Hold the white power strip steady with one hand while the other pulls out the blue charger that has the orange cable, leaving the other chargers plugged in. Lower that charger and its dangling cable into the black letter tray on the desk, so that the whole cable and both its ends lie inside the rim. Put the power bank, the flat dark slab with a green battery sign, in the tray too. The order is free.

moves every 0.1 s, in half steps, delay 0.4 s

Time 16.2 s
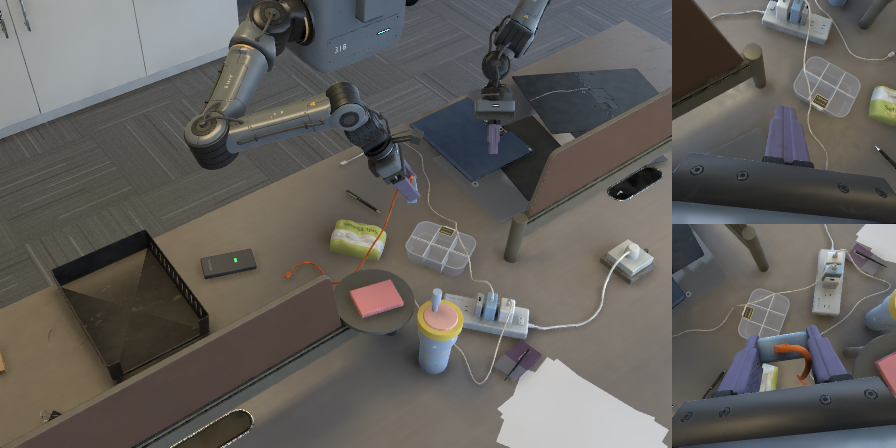C545 R550805582555583503505500400049e441762569 L605822635500576435400505507000e646753742

R503496495
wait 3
B500500497
B500500488
B500500474
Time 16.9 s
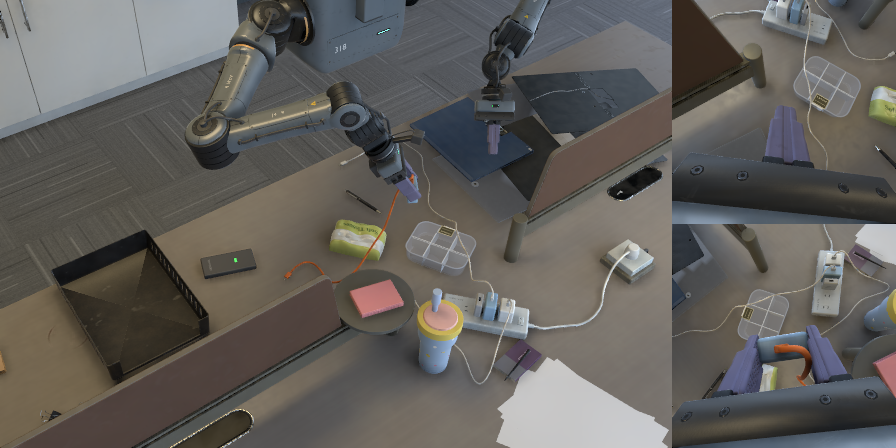C545 R550805581555583503505500400049e441762569 L605822635500576436400505507000e646754742

B500500461
R498500499 B500500450
B500500441
B500500435
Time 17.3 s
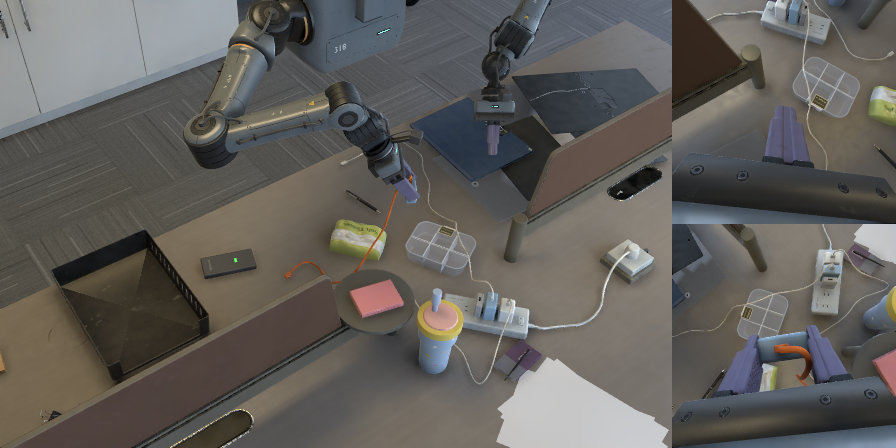C545 R548805580555583502504500400049e439762570 L604822633499576436401505509000e646754740

B500500430
B500500427
B500500427
B500500430
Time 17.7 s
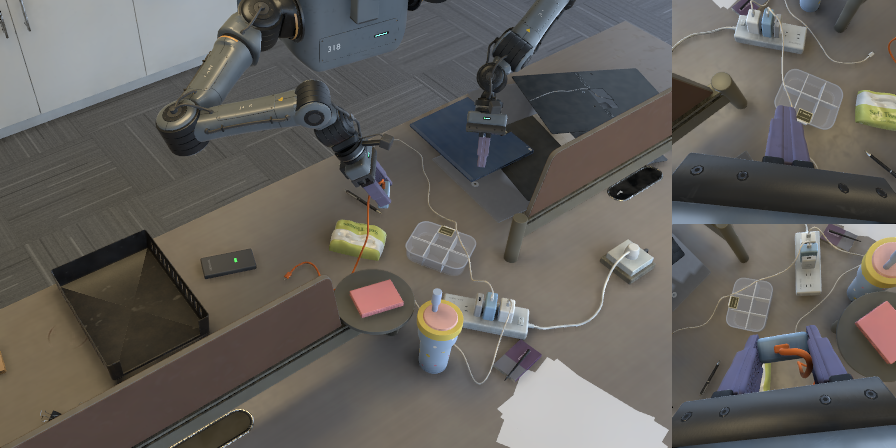C545 R531805576555583494489500401049e422762582 L594822620489576436403505523000e652754719

B500500436
B500500444
B499500454
B499500465
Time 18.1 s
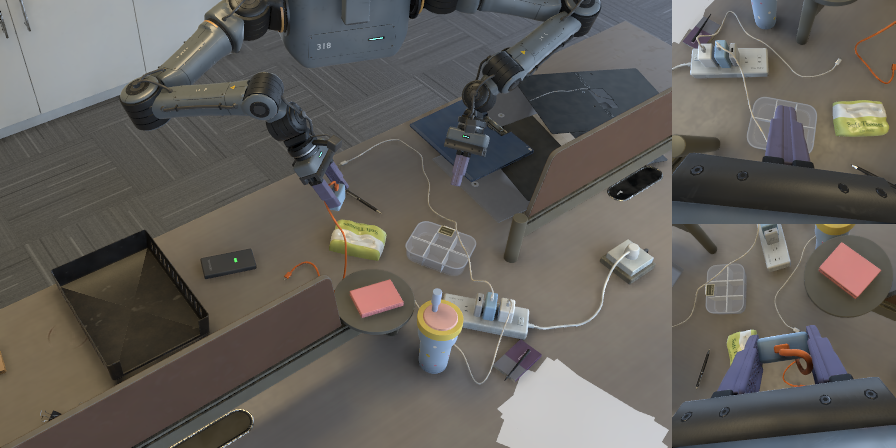C545 R504805573553583482467500406049e399762604 L575822602475576441411505544000e654754686

B500500477
B501500490
L501498498
hold
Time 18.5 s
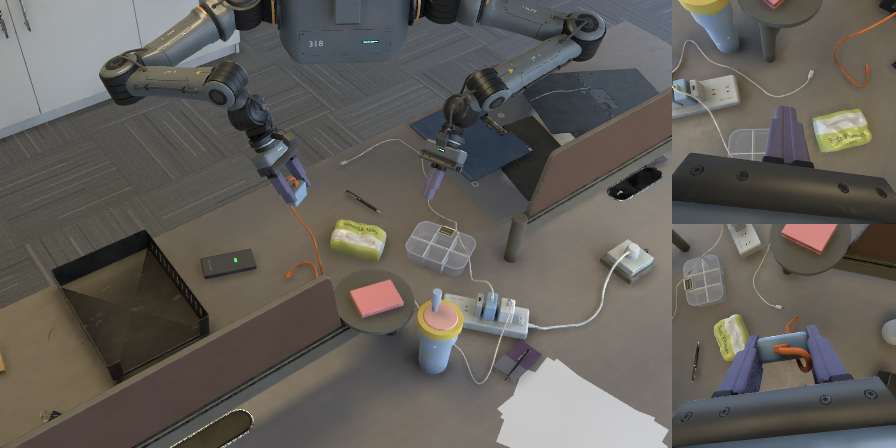C545 R483805576549583473451500413049e385762625 L558822592465576446420505559000e650754661

hold
hold
hold
R500494500
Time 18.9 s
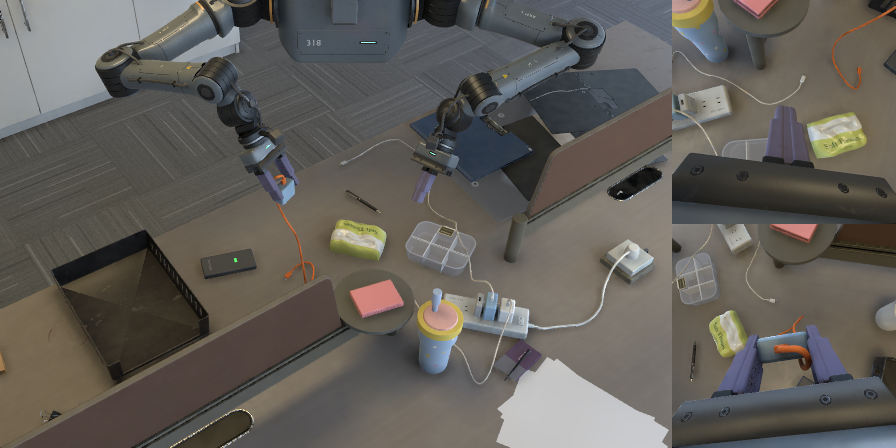C545 R478805577547583471447500415049e382762630 L553822590463576447422505563000e649753655

R500490500
R500482500500502500500
R500474500e495478497
R500466500500504498500e495466497
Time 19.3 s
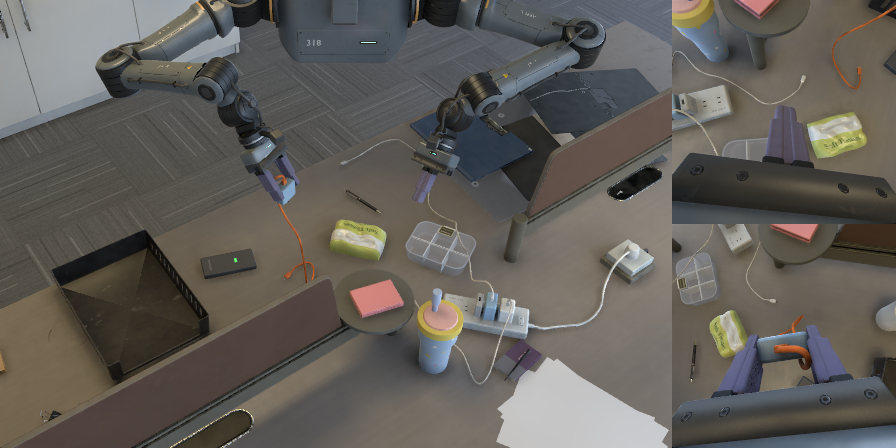C545 R478805577547583471447500415049e382762630 L554822590463576447422505563000e649753655

R500458498498504499500e493458497
R500452498498504499500e495456497
R498444499500506498500e497454497
R500434500500506498500e497442497
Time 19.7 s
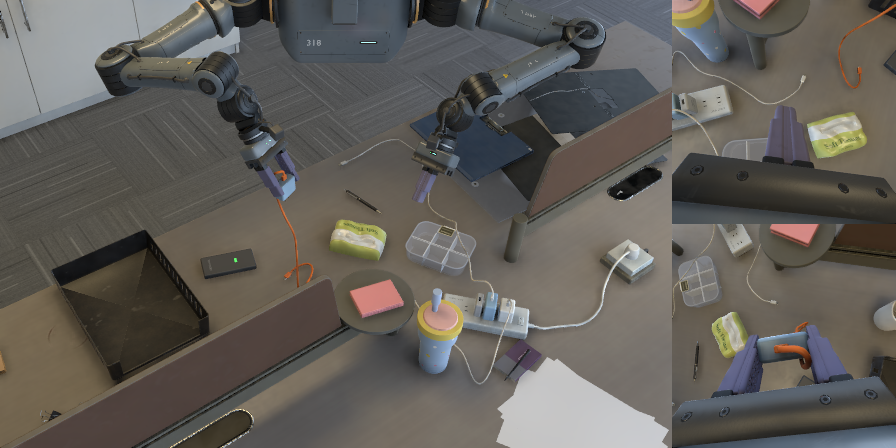C545 R478801577547583471446500416049e382759629 L554822590463576447422505563000e649753655

R500428500498506499500e498436499 Le500502500
R500418498498508499500e500430502
R498412499500508498500e499428506
R498406499500508498500e502426510
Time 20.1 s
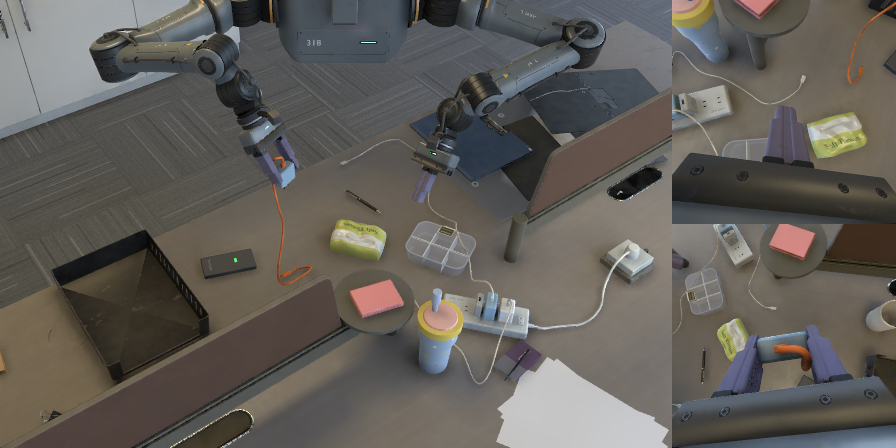C545 R478790577547582468443500418049e381750629 L554822590463576447422505563000e649753655

R495404497497510497500e502424518
R488408494497510497500e503432522
R482414492498510499500e502440524
R475422489498510499500e500450527
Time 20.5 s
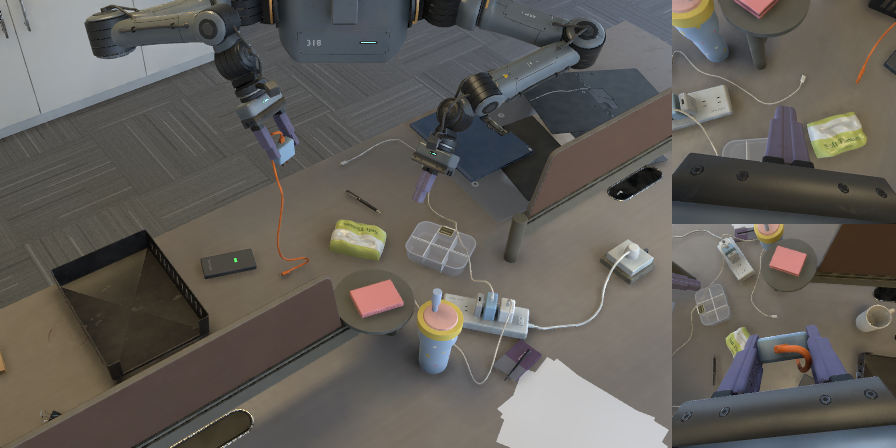C545 R478772577546581464439500421049e381734629 L554822590463576447422505563000e649754655

R468428487498510499500e497454531
R459438483500510498500e494462534
R452446480498510499500e492468537
R444454478498510499500e490478535
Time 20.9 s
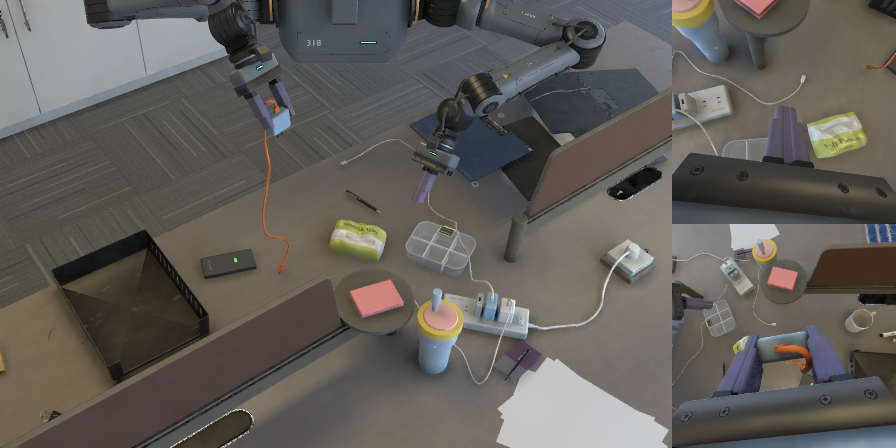C545 R475752576545580459433500426049e381719634 L554822590463576447422505563000e649754655

R437462476498510500500e489482533
R430470473500510500500e489488533
R423478471500510500500e489490533
R417486468498510500500e487500526
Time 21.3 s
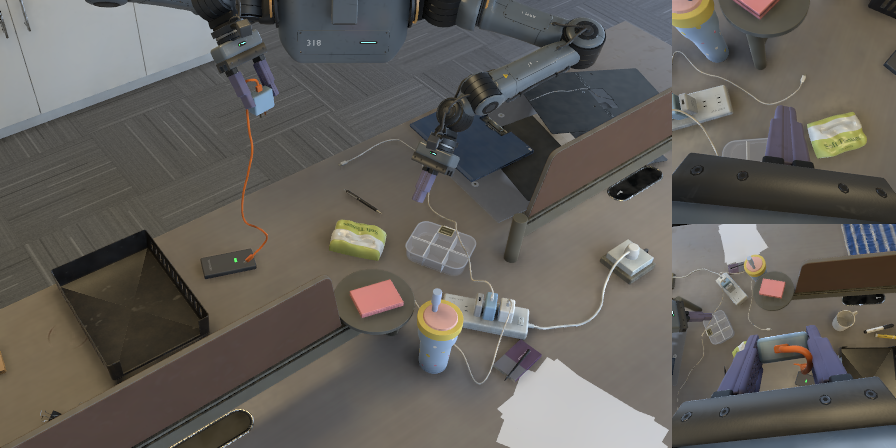C545 R468739573543579455428500431049e380711642 L554822590463576447422505563000e649754655

R409492464498510500500e486508520
R403500463500510500500e490506519
R401500463500510500500e493502516
R401500463500512500500e496504507
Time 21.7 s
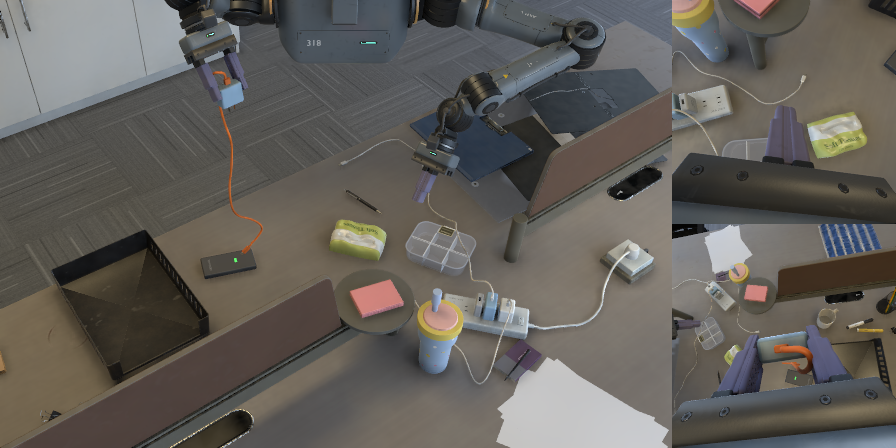C545 R451731566539578451422500437049e377708649 L554822590463576447422505563000e649754655

R405502463500512500500e498504500
R409502464499510502500
R414500467499508502500
R421500469500508500500
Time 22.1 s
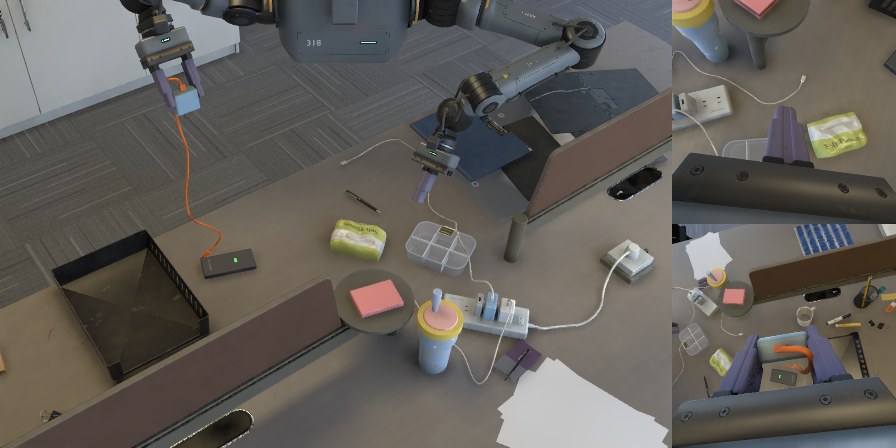C545 R430730558536578448418500443049e375709653 L554822590463576447422505563000e649754655

R430500473500508500500
R437502476500506502500
R444502478500506502500
R453500482500506500500
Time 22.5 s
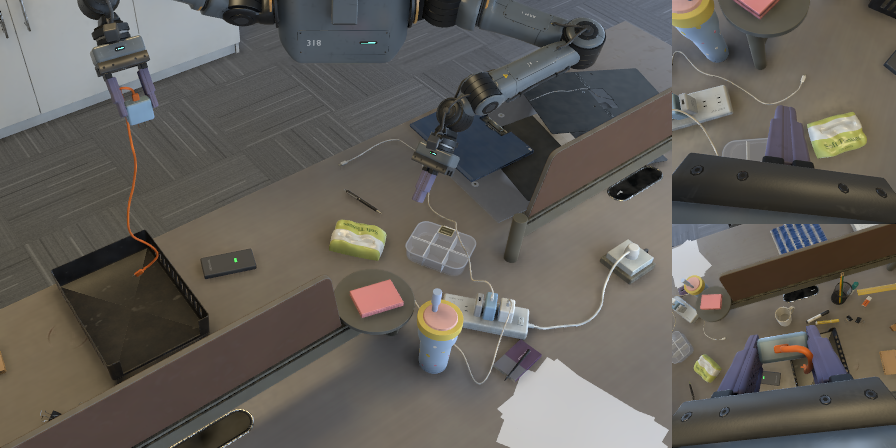C545 R409731550532578446414500449049e375710653 L554822590463576447422505563000e649754655

R460500485
R468500487498504500500
R475498489
R480500492500502500500
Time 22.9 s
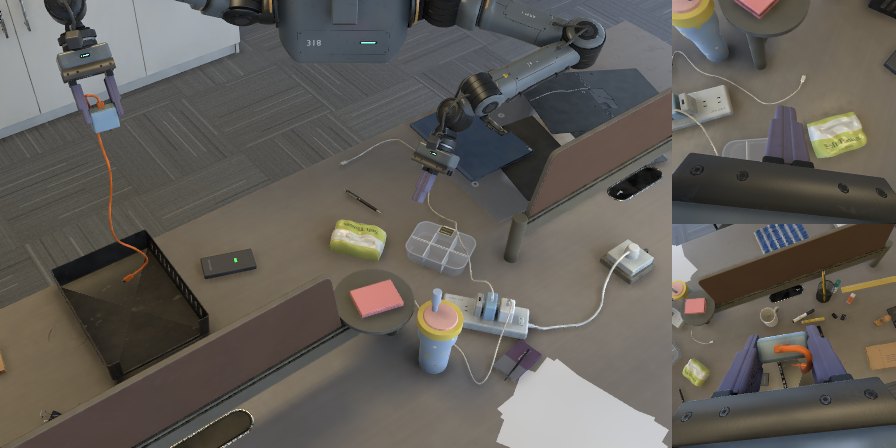C545 R395731545529578445411500454049e377708650 L554822590463576447422505563000e649754655

R488500494
R495500497
hold
hold
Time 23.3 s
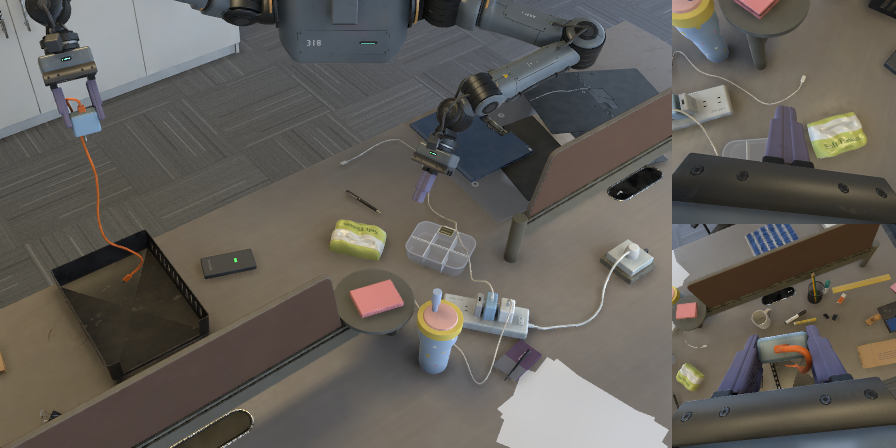C545 R387731542528578443410500456049e378708648 L554822590463576447422505563000e649754655

R500500500
R500510500
R500524502500498500500e490508511
R500544502500496502500
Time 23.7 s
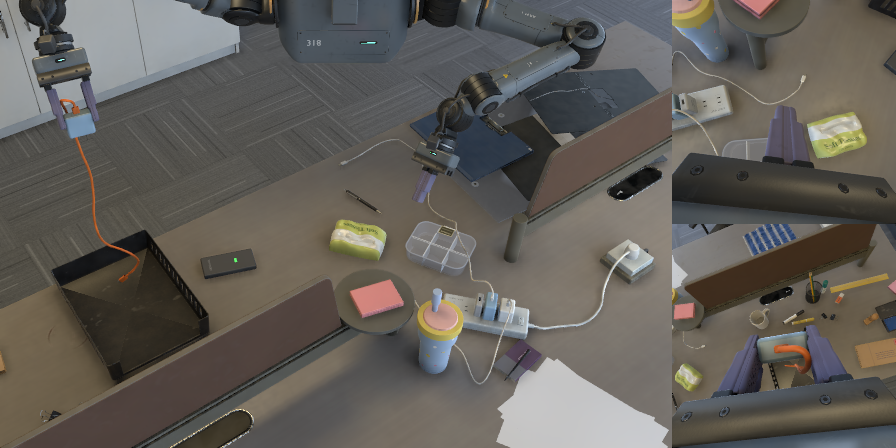C545 R385731541527578443410500456049e379707647 L554822590463576447422505563000e649754655

R500564500500494502500
R502582500502492500500
R500592502502492500500
R500596502502492501500
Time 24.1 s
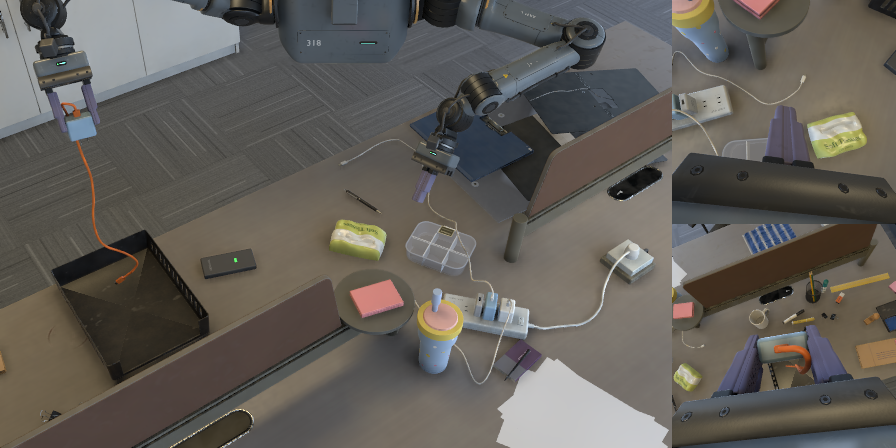C545 R385734541528578444410500456049e378708648 L554822590463576447422505563000e649754655

R500598502502490501500
R500596502502490501500
R500596502502492501500
R500596500502492501500
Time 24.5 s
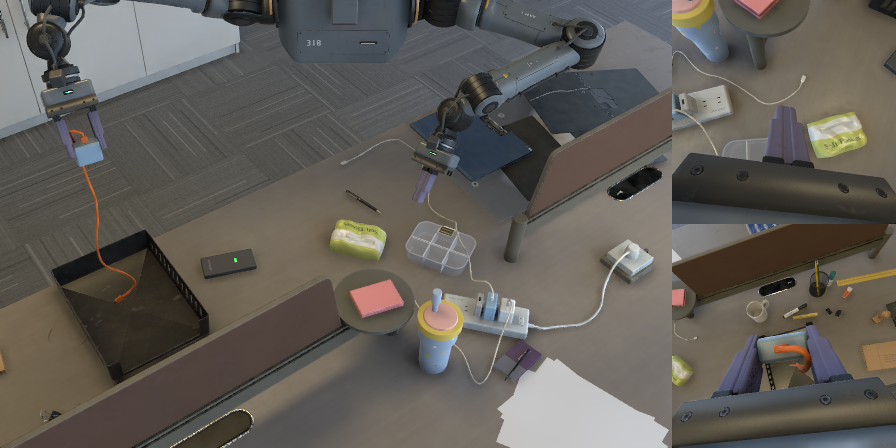C545 R386751541530579446413500451049e373717650 L554822590463576447422505563000e649754655

R500596502500490502500
R500596502500490502500
R500596502502492501500
R500594500502494500500
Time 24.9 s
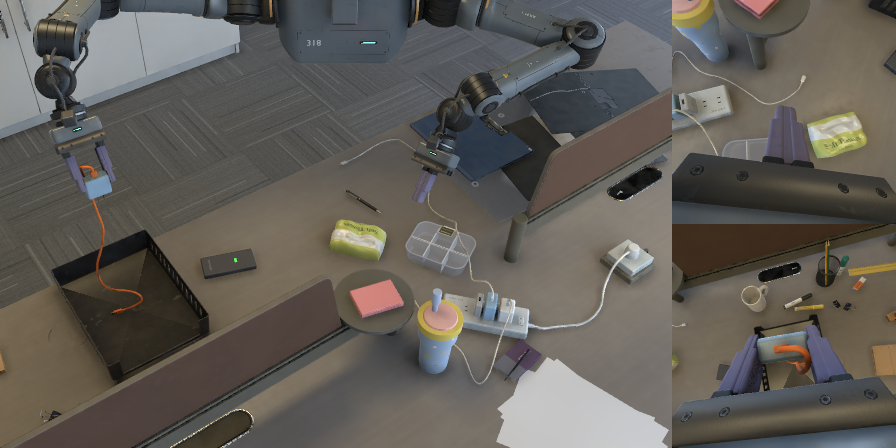C545 R386773541533580450416500445049e370725650 L554822590463576447422505563000e649754655

R500592500500496500500
R499590502
R499590502498500499500
R498588500498502499500
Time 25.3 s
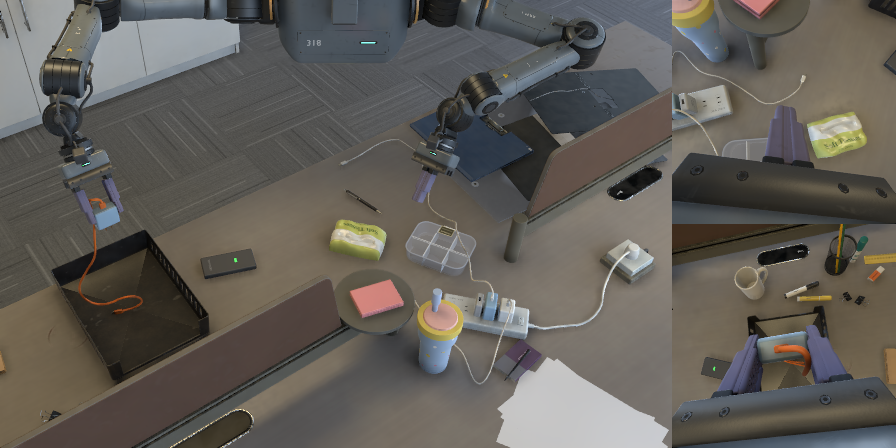C545 R386795542535582454421500439049e369732649 L554822590463576447422505563000e649754655

R498586500498504499500
R498586500498504499500
R497586503498506499500
R497576503496506499500
